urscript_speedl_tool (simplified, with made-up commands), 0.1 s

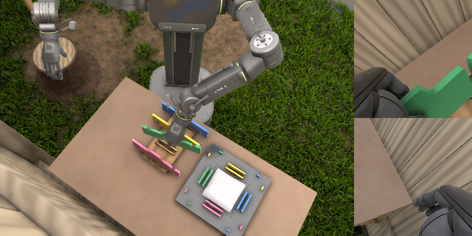R -433 960 621, 0 100 0, -6 0 -100, 81, tips 13 -10 103, 18 89 104, 3 90 105, -11 90 102, -24 88 86. L -22 1065 368, -6 100 3, 47 0 88, 5, tips 13 -28 104, 17 -45 106, 3 -45 105, -11 -43 102, -23 -42 92. Base. Camera 1249, 0 92 39, 100 0 0

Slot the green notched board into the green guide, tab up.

right: speedl(in_tool([0.000, 0.000, 0.000, 0.00, 0.00, 0.00]), a=5)
right: rq_move(0)
right: set_thumb([0.000, 0.000, 0.000])
right: set_index([0.000, 0.000, 0.000])
right: set_middle([0.000, 0.000, 0.000])
right: set_ring([0.000, 0.000, 0.000])
right: set_little([0.000, 0.000, 0.000])
left: speedl(in_tool([-0.084, -0.031, -0.019, 0.02, 0.02, -0.64]), a=5)
left: rq_move(255)
left: set_thumb([0.000, 0.000, 0.000])
left: set_index([0.000, 0.000, 0.000])
left: set_middle([0.000, 0.000, 0.000])
left: set_ring([0.000, 0.000, 0.000])
left: set_little([0.000, 0.000, 0.000])
set_base([0.000, 0.000, 0.00])
